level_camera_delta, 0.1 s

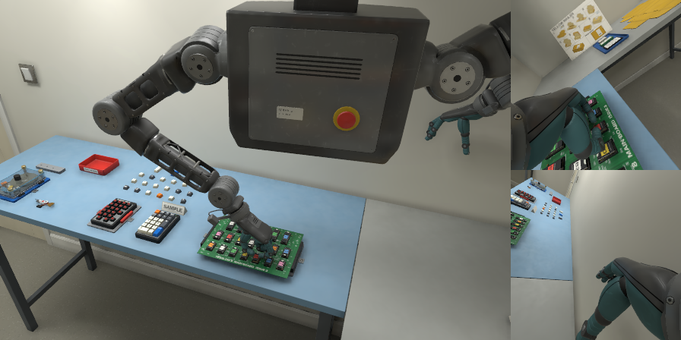R 582 496 983, 1 100 1, -60 0 80, 96, tips 15 -12 123, 21 106 124, 4 106 125, -13 107 122. L 14 772 785, 0 100 0, -94 0 33, 3, tips 18 -33 106, 19 -60 108, 6 -44 74, -10 -40 66. Base. Camera 803, 1 52 85, 100 -1 0

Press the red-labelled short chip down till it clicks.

L499501500500500500497t500499500i500504500m500500500r500500500 B500500500
